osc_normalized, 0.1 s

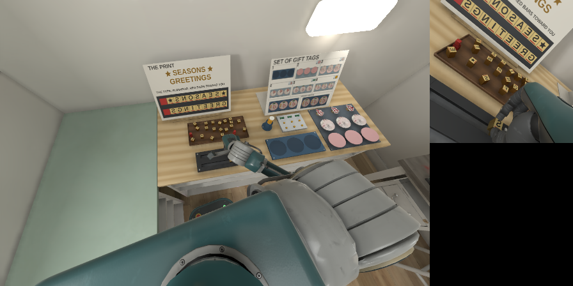R 359 -175 860, 0 1 -100, 98 -18 0, 4, tips 15 32 124, 16 59 125, 7 45 62, -10 42 56, -22 42 51. Base. Head -20 64. Camera 109 -24 1521, 41 -15 -90, -34 -94 0

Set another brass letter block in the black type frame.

[0.000, 0.001, -0.022, 0.000, 0.000, -0.006, 1.00, 0.000, 0.000, 0.000, 0.000, 0.000, 0.000, 0.000, 0.000, 0.000, 0.000, 0.000, 0.000, 0.000, 0.000, 0.000, 0.000, 0.000, 0.000, 0.000, 0.000]
